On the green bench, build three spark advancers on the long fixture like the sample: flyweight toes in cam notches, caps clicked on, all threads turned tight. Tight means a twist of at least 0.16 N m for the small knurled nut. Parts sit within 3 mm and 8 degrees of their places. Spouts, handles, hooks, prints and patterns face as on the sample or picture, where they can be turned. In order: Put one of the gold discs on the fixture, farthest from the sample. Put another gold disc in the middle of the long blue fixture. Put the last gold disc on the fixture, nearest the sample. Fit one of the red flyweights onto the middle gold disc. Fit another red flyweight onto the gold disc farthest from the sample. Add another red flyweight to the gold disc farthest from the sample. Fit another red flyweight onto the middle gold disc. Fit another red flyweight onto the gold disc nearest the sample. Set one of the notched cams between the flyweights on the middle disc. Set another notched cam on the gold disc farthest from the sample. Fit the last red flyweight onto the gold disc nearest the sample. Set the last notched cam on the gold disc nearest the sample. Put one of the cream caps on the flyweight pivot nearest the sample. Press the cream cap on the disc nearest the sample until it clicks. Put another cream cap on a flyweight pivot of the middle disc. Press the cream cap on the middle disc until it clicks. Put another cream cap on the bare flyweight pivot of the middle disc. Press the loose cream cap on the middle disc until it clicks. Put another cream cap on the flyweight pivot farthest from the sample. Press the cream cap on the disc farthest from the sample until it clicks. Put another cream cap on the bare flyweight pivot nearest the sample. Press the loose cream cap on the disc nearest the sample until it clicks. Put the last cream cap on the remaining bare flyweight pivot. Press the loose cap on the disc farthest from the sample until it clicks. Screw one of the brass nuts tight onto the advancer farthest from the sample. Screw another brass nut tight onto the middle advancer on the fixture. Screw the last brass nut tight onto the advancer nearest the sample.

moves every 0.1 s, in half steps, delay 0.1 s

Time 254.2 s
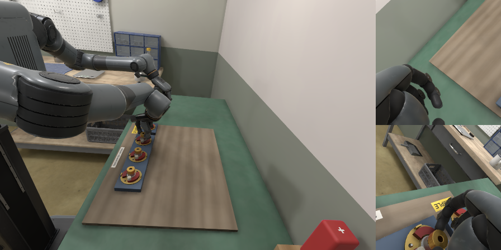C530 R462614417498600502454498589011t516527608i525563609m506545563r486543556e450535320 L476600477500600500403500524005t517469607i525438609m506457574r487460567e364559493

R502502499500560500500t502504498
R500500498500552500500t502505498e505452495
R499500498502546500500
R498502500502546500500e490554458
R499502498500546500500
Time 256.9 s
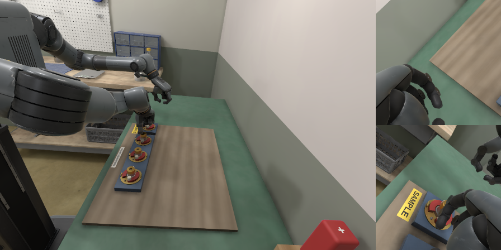C530 R461613427500600500507500600016t519524607i526569609m506544570r487541563e451532319 L476600477500600500403501524005t517469607i525438609m506457574r487460567e364559493

R517504473502464500500t497499501
R504504468502462500500 L502500499
R488504464500462500500t498494503
R474504465500462502500t500493503
R461504474500464502500t502492503
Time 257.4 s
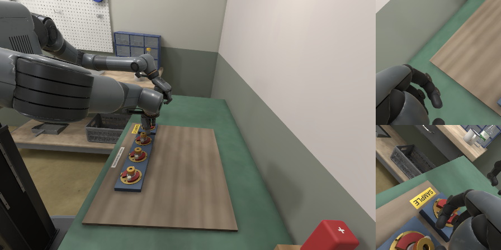C530 R464613421500600501473499596011t514529605i526569609m506544570r487541563e451530319 L476600477500600500403500524005t517469607i525438609m506457574r487460567e364559493

R457506489500464502500t503493503
R463508509500462502500t503494503e498516526 L497500503
R472508520500462500500 L499502504
R483508525500462500500t502498502
R498508526500462502500t501500501
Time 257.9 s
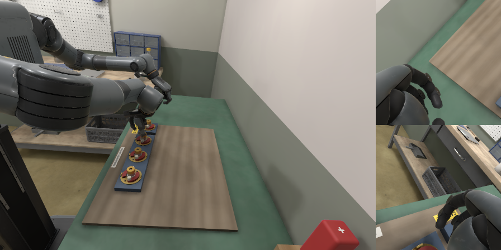C530 R455612420500600501442500581020t517520608i526569609m506544570r487541563e451533322 L476600476500600500403500524005t517469607i525438609m506457574r487460567e364560493

R514508520500462502500
R525510508500464502500t498501501
R529508493500464500500t497500501
R528508478500462500500
R521508464500462500500t497495502
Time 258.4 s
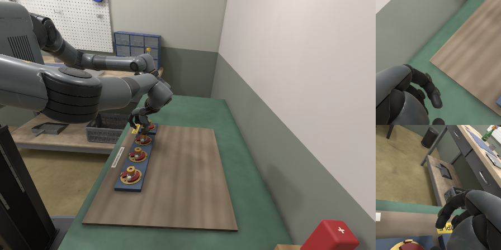C530 R457612424500600500417500556014t519526607i526569609m506544570r487541563e448538335 L475600477501600500403501524005t517469607i525438609m506457574r487460567e364560493

R513508458500466500500t499494502e499498506
R507508465500480502500t502493503 L503498495
Rt503494503
Rt503494503
R503508495498500500500 L500502502
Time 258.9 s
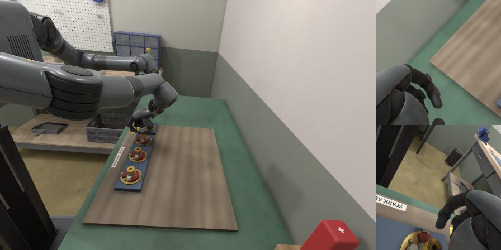C530 R460612418499600501406499535016t515525607i526569609m506544570r487541563e448537337 L476600476501600500403501524005t517469607i525438609m506457574r487460567e364559493

Rt503494503
L500500500
Rt503495502
R494510482500492500500
R484508475500484500500t503495501
